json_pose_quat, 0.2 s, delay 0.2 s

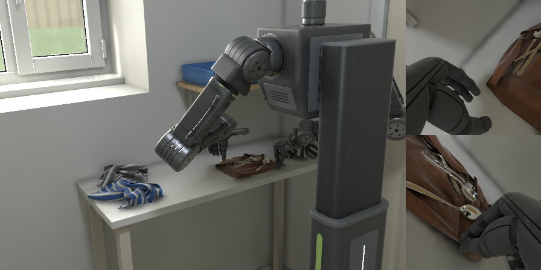R 385 -186 820, 20 -3 -98, 98 7 19, 0, tips 12 33 105, 19 39 105, 5 39 106, -9 36 47, -18 35 43. L 432 52 887, 14 -13 -98, -94 30 -17, 30, tips 13 -18 104, 18 -61 105, 3 -61 105, -11 -61 102, -23 -62 92. Base. Camera -828 902 1420, 82 -50 -29, -53 -85 -3
{"right": {"position": [0.385, -0.186, 0.820], "rotation": [0.082, 0.680, 0.726, 0.057], "gripper": 0.000, "thumb": [0.012, 0.033, 0.105], "index": [0.019, 0.039, 0.105], "middle": [0.005, 0.039, 0.106], "ring": [-0.009, 0.036, 0.047], "little": [-0.018, 0.035, 0.043]}, "left": {"position": [0.432, 0.052, 0.887], "rotation": [0.017, -0.584, 0.806, -0.095], "gripper": 0.030, "thumb": [0.013, -0.018, 0.104], "index": [0.018, -0.061, 0.105], "middle": [0.003, -0.061, 0.105], "ring": [-0.011, -0.061, 0.102], "little": [-0.023, -0.062, 0.092]}, "base": [0.000, 0.000, 0.000]}

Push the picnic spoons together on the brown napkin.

{"right": {"position": [0.366, -0.195, 0.820], "rotation": [0.107, 0.700, 0.702, 0.073], "thumb": [0.015, 0.060, 0.093], "index": [0.017, 0.029, 0.100], "middle": [0.003, 0.027, 0.098], "little": [-0.018, 0.034, 0.043]}, "left": {"position": [0.431, 0.052, 0.887]}}
